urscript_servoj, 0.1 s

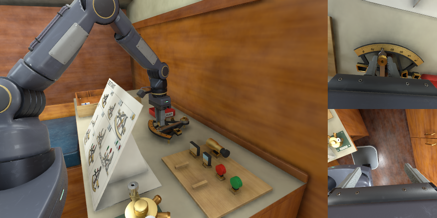R joints 12 -12 5 94 -19 95 -10, 300 -353 395, 0 0 -100, 0 -100 0, 110. L joints -6 45 -46 89 18 48 162, 479 407 76, 0 0 -100, -36 93 0, 23. Torso joints 583. Base. Camera 365 -324 406, 17 92 -34, 98 -19 -3
servoj([0.2107, -0.2088, 0.0845, 1.6333, -0.3307, 1.6646, -0.1681]) # right
rq_move(0) # right
servoj([-0.1026, 0.7780, -0.8092, 1.5473, 0.3086, 0.8361, 2.8331]) # left
rq_move(201) # left
set_torso([0.583])
set_base([0.000, 0.000, 0.0000])

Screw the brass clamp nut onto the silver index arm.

servoj([-0.0971, 0.7849, -0.8047, 1.5481, 0.3125, 0.8281, 2.8296]) # left
rq_move(255) # left
